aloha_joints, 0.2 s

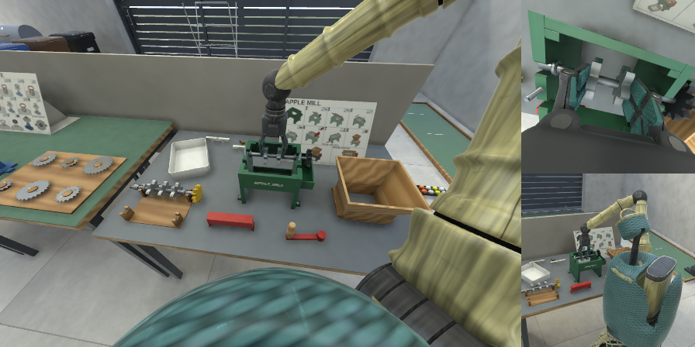R joints 155 30 19 121 -46 -52 66, 609 -241 186, -1 0 -100, -45 -89 0, 65. Torso joints 511. Base. Head -19 46. Camera 127 -27 601, 66 -23 -72, -32 -95 0
[2.703, 0.528, 0.334, 2.119, -0.805, -0.905, 1.155, 0.58, 0.511, 0.000, 0.000, 0.000, -0.331, 0.799]

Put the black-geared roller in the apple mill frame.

[2.704, 0.529, 0.334, 2.118, -0.804, -0.906, 1.154, 0.73, 0.511, 0.000, 0.000, 0.000, -0.330, 0.799]
